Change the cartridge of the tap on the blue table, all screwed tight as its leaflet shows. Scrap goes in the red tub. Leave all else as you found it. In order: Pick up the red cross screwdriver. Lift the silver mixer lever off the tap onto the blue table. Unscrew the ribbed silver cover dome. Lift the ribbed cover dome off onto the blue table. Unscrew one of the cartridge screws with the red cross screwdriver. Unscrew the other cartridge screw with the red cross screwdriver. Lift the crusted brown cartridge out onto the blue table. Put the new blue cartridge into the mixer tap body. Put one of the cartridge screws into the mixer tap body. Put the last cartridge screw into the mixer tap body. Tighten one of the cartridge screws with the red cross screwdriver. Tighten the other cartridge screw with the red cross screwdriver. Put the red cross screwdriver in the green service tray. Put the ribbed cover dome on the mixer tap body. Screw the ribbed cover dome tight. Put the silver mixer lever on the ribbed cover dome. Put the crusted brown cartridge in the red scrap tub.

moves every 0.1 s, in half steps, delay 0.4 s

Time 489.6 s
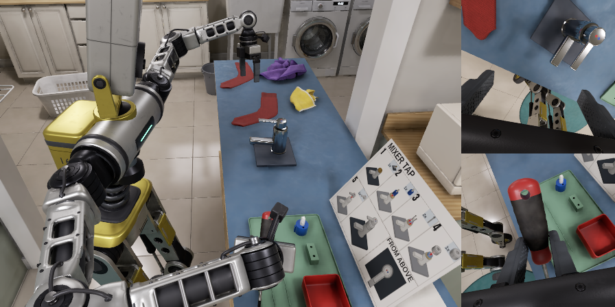C538 R517653366513571570598500482029e440616308 L516649560504598479539479410110e445616562

L531510463507516499500
L529504467508514500500
L528500468510514499500
L524498473510512499500
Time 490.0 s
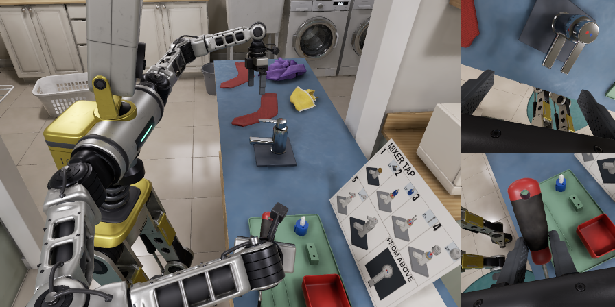C538 R517653366513571569598500482029e440617308 L522656553500598480530480407110e453621561

L522494477510512499500
L520492481509510497500
L518492484509510497500
L515492486509508497500
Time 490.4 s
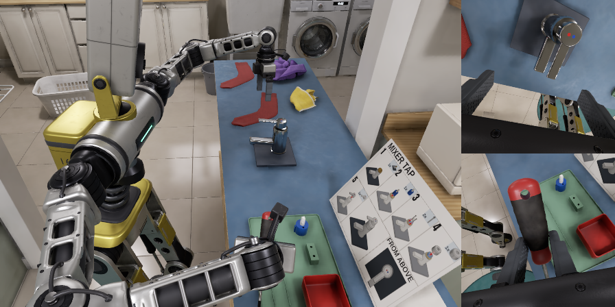C538 R517653365513571569598500482029e440616308 L529658544498599486518487403110e461624559

L513490488509506497500
L510490490509504497500
L507492493507504499500
L504496496
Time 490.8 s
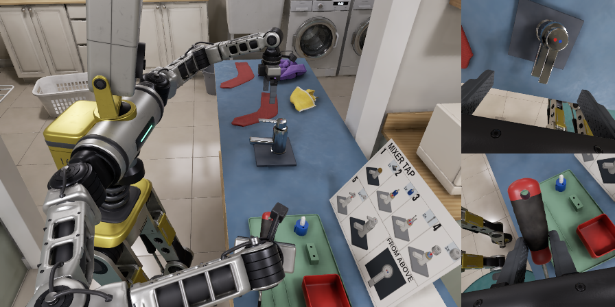C538 R517653366513571569598500482029e440616308 L533656540499600493510493401110e467625556

L504498499501502499500
Le496474504
hold
hold
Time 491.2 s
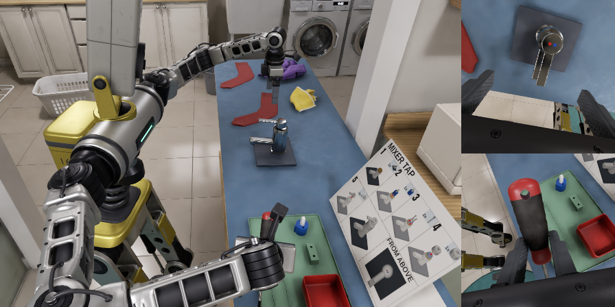C538 R517653365513571570598500482029e440616308 L536654538500600499506499400110e470625555

L511520498500500500460
L523542495500500500460
L534562493501500501467
L540568493
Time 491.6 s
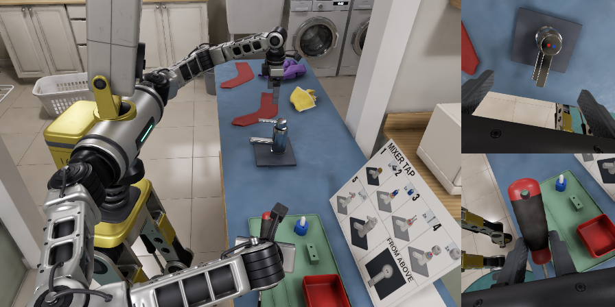C538 R517653365513571570598500482029e440617308 L536654537500600500505500400110e471625554

L534560493500500500500
L524542497
L511522498
hold
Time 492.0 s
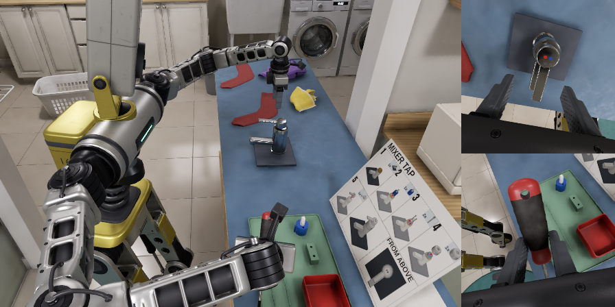C538 R517653365513571569598500482029e440617308 L541664536500600500505501400062e473628553

hold
hold
L503518494
L503536489500502500500
